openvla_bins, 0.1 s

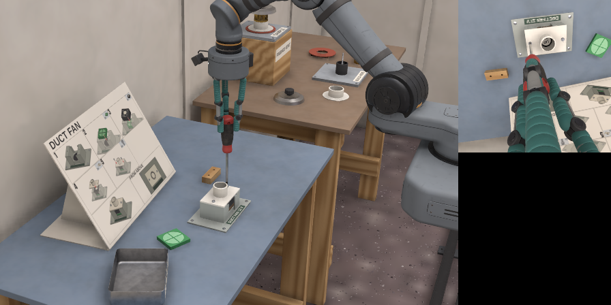R -4 -72 1761, -2 89 46, 22 45 -87, 31. Base. Camera 1792, 2 -89 -45

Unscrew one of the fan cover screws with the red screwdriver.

127 129 128 128 91 108 0 128 128 128
